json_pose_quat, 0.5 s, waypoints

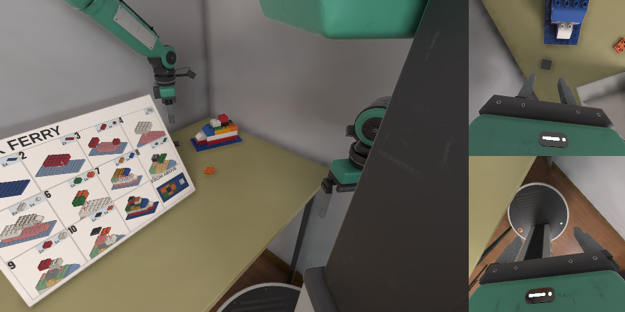R 124 -101 108, 0 0 -100, 0 -100 0, 110. L 617 319 119, -1 0 -100, -99 -17 1, 47. Base. Camera -204 190 491, 82 -10 -56, -12 -99 1
{"right": {"position": [0.124, -0.101, 0.108], "rotation": [0.001, 1.000, 0.000, -0.001], "gripper": 0.110}, "left": {"position": [0.617, 0.319, 0.119], "rotation": [0.001, 0.765, -0.644, -0.003], "gripper": 0.047}, "base": [0.000, 0.000, 0.000]}

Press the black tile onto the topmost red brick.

{"right": {"position": [0.124, -0.102, 0.108], "rotation": [0.000, 1.000, 0.000, 0.000]}, "left": {"position": [0.617, 0.322, 0.058], "rotation": [-0.002, 0.755, -0.655, -0.001]}}
